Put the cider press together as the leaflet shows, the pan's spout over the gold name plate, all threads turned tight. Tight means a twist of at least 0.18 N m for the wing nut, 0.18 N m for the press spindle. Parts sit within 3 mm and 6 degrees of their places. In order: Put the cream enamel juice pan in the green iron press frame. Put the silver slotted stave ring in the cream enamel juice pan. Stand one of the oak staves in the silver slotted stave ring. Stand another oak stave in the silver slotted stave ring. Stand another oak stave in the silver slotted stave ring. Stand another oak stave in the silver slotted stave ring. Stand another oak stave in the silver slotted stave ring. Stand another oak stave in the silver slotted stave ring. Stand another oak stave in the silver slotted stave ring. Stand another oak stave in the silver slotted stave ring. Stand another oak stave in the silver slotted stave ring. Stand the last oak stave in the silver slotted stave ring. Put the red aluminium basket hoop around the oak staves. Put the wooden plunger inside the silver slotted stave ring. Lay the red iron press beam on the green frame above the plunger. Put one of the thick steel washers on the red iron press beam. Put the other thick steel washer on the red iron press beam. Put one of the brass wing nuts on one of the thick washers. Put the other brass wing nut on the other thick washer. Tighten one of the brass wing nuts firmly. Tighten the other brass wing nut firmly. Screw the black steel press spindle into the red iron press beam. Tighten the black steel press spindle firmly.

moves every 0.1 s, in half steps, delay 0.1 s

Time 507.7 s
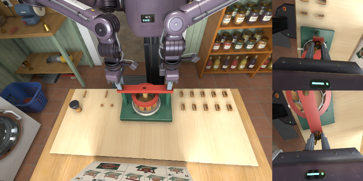C552 R468636360500600500455500411019e410540397 L524636355500600500474500403019e590536371

R502498501500612500500 L500498503500614500500e487476510
R502498501500612500500 L500498503500614500500
R502498501498612499500 L502498504500612500500
R502498501497614500500e498510496 L502498504500612500500e484476513
R502498501499614502500e507490498 L502498504500614500500
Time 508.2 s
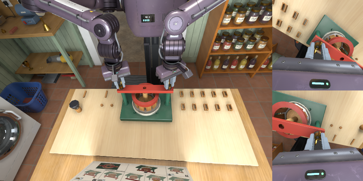C552 R468636360500600500400500499019e408544396 L524636355500600500402500479019e587529375

R502498501500612500500e507490498 L502498504500612500500
R502498501500614500500 L502498504500614500500
R502498501500614500500e499510494 L502498504500614500500
R502498501499612502500e505494497 L502498504500612500500
R502498501499614502500e507492498 L502498504500614500500e490494502
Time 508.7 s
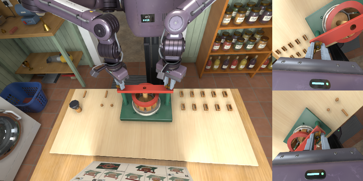C552 R468636360500600500453500588019e408543396 L524636355500600500436500577019e583523378

R502498501500614500500 L502498504500614500500e498504496
R502498501500614500500e500504497 L502498504500612500500e497502497
R502498501500612500500e506492499 L502498504500612500500e496502499
R500498503500614500500 L502498504500614500500e496502499
R500498503500614500500 L502498504500614500500e501506496
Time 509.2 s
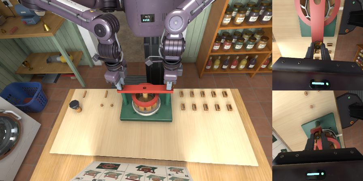C552 R468636360500600500556500583019e408543396 L524636355500600500539500592019e582523379

R500498503500614500500 L502498504500614500500
R502498501500614500500e505496497 L502498504500614500500
R502498501500604500535e510486498 L502498504498604499535e482486509
R502498501499564502500 L502498504498564499500
hold
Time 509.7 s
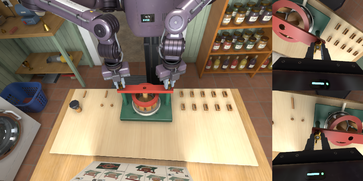C552 R468636360500600500600500504019e408543396 L524636355500600499597500524019e580520380

hold
R500498503500500500500 L502498501500500500500
R502498504
hold
hold
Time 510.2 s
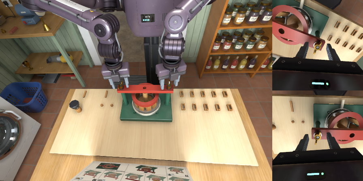C552 R468636360500600500600500502054e408543396 L524636356500600500598500522054e580520380

R502498501500492500500 L502498501500492500500
R502498501500452500500 L502498501500450500500
R500500503500408500500e507488501 L502498501500408500500
R503500503500390500500 L502500501500390500500
R503498503500388500500 L503500503500388500500
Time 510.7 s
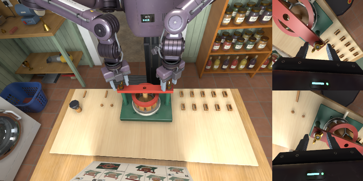C552 R468636360500600500582500557054e409541396 L524636355500600500569500573054e583524378

R500498503500386500500e510484501 L502498504499388502500e516522484
R500498503500386500500 L500498503499388502500
R500498503500388500500e513482500 L500500503500386500500
R502500501500388500500 L502500501500386500500
R502498501500386500500 L502498501500388500500
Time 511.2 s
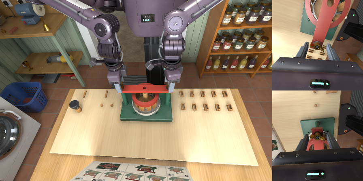C552 R468636360500600500487500599054e411537397 L524636356500600500467500594054e588531374

R503498503500388500500 L502498501500388500500e509520489
R500498503500388500500e500502497 L503500503500388500500
R500498503498386499500 L500500503498386499500
R500500503498388499500 L500500503500386500500
R500498503499388502500e504504495 L500498503500388500500e508522491
